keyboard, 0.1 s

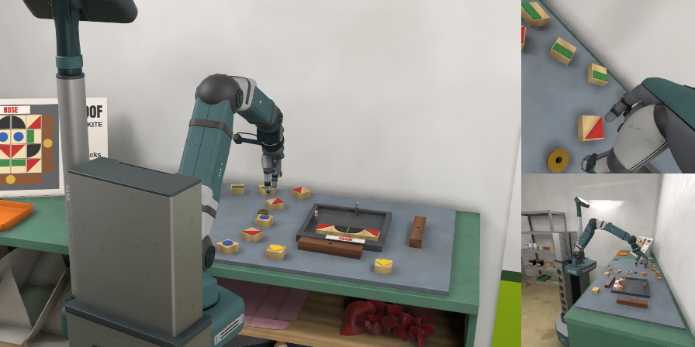R 43 731 1977, 0 99 -14, 26 13 96, 35, tips 15 12 125, 15 81 126, 7 43 74. Base. Camera 821, 1 33 94, 100 -2 0

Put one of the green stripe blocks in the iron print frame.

> a17 w20 i2 e1 j1
